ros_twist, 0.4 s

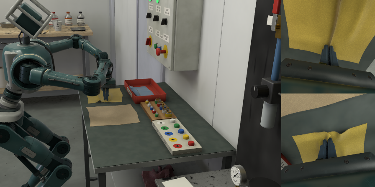R 441 -62 14, -1 0 -100, -100 5 1, 3. L 452 123 13, 0 0 -100, -100 5 0, 2. Base. Camera 197 -1794 679, 24 91 -34, 97 -25 1

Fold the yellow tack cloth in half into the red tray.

right_twist: {linear: {x: 0.000, y: 0.003, z: 0.012}, angular: {x: -0.02, y: -0.01, z: -0.02}}
right_gripper: {position: 0.004}
left_twist: {linear: {x: 0.001, y: 0.000, z: 0.011}, angular: {x: 0.00, y: 0.01, z: 0.00}}
left_gripper: {position: 0.004}
cmd_vel: {linear: {x: 0.000, y: 0.000}, angular: {z: 0.000}}
